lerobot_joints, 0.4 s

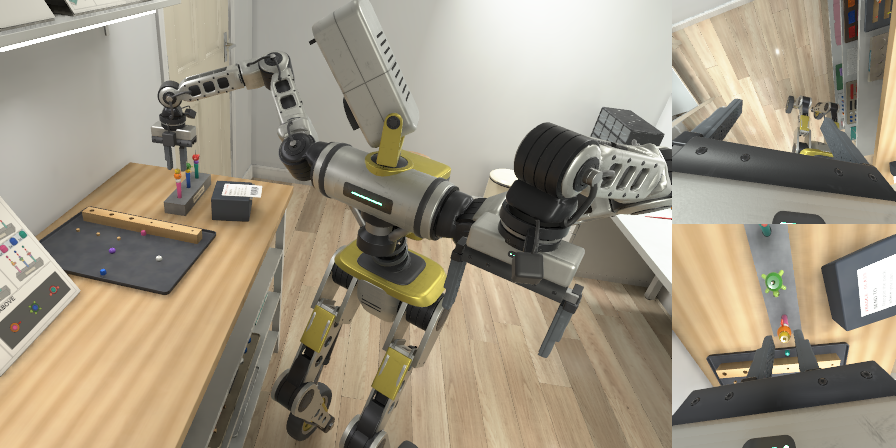R joints 50 136 -78 94 -63 72 -74, 90 -647 144, 0 0 -100, -51 86 0, 28. L joints -15 133 35 86 132 -104 21, 384 348 374, 0 0 -100, 0 -100 0, 110. Torso joints 348. Base. Camera 859 404 742, -72 -46 -52, -58 81 10
{"right_j1.pos": 50.1, "right_j2.pos": 135.6, "right_j3.pos": -77.8, "right_j4.pos": 94.0, "right_j5.pos": -62.9, "right_j6.pos": 72.0, "right_j7.pos": -73.8, "right_grip.pos": 26, "left_j1.pos": -14.9, "left_j2.pos": 133.1, "left_j3.pos": 34.9, "left_j4.pos": 86.4, "left_j5.pos": 131.7, "left_j6.pos": -103.6, "left_j7.pos": 20.8, "left_grip.pos": 100, "t1.pos": 348.0, "forward.pos": 0.0, "left.pos": 0.0, "turn_left.pos": 0.0}

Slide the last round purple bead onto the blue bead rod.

{"right_j1.pos": 47.0, "right_j2.pos": 132.8, "right_j3.pos": -69.8, "right_j4.pos": 94.3, "right_j5.pos": -62.8, "right_j6.pos": 75.6, "right_j7.pos": -67.8, "right_grip.pos": 26, "left_j1.pos": -14.9, "left_j2.pos": 133.2, "left_j3.pos": 34.9, "left_j4.pos": 86.4, "left_j5.pos": 131.7, "left_j6.pos": -103.5, "left_j7.pos": 20.8, "left_grip.pos": 100, "t1.pos": 348.3, "forward.pos": -0.2, "left.pos": 0.0, "turn_left.pos": 0.0}
